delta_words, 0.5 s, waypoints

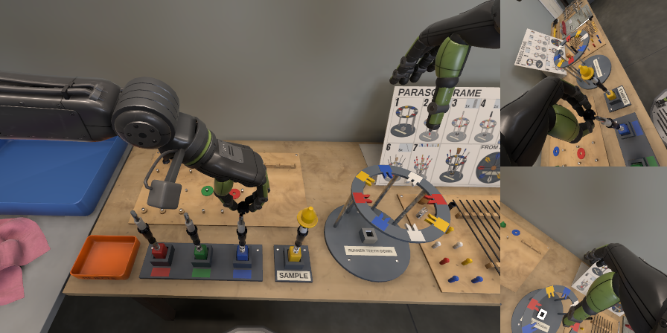R 252 206 322, 0 100 0, 0 0 100, 96, tips 15 -12 123, 21 106 124, 4 106 125, -13 107 122, -28 104 102. L -13 366 233, 0 100 0, -99 0 -16, 15, tips 15 -31 124, 24 -63 125, 6 -59 125, -11 -42 56, -22 -41 51. Base. Head 0 49. Camera 618, 0 75 66, 100 0 0

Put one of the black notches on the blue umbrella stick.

R right 0 L left 5 down 6 near 7 tipaway 0 close 15t501490497i499505499m500505498r500500500l501501500
